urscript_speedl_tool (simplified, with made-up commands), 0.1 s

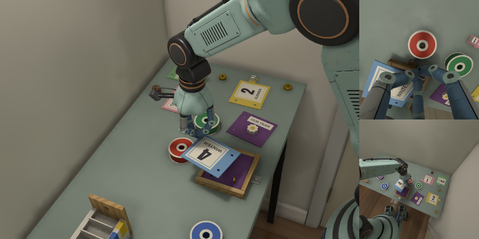R -21 716 678, -2 100 -1, 60 2 80, 5, tips 0 -6 143, 12 4 146, -12 4 146. Base. Camera 816, -6 70 71, 100 8 0

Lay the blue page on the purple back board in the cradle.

speedl(in_tool([-0.104, 0.095, -0.002, -0.04, 0.03, 1.26]), a=5)
rq_move(255)
set_thumb([0.000, 0.000, 0.000])
set_index([0.000, 0.000, 0.000])
set_middle([0.000, 0.000, 0.000])
set_base([0.000, 0.000, 0.00])
